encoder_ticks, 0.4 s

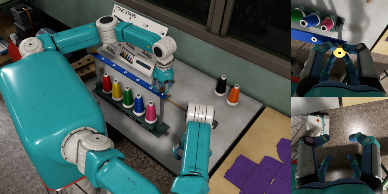R joints 69 103 -53 129 -69 91 -7, 313 -390 323, -1 0 -100, -62 -79 1, 59, tips 0 -36 123, 36 0 122, 0 36 123, -36 0 123. L joints 96 14 -67 72 -88 97 63, 443 -51 286, 0 0 -100, 97 -25 0, 19, tips 0 16 122, 16 0 122, 0 -16 123, -17 0 122. Torso joints 501. Base. Camera -66 -719 1116, 37 58 -72, 84 -54 -1
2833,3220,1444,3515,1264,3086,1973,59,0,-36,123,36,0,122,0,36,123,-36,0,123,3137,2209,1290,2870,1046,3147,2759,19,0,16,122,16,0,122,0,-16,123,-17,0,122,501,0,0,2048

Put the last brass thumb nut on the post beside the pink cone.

2834,3220,1444,3515,1264,3086,1973,59,0,-37,123,36,0,122,0,36,123,-36,0,123,3127,2207,1283,2872,1039,3137,2759,5,0,-13,101,-21,0,91,-2,24,89,21,0,91,501,0,0,2048
